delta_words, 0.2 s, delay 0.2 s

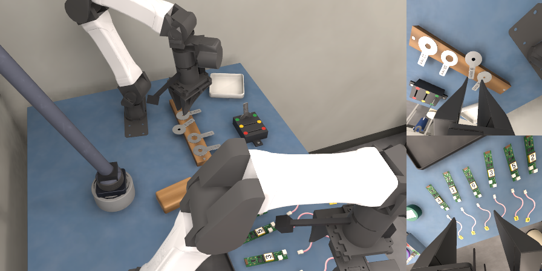R 215 619 289, -1 100 2, -13 -2 99, 75. L -63 659 749, 10 99 9, -67 1 74, 25. Camera 740, 0 71 70, 100 0 0

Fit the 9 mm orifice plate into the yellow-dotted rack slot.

R right 0 L right 5 down 15 away 4 tipaway 2 ccw 5 tipright 1 open 1
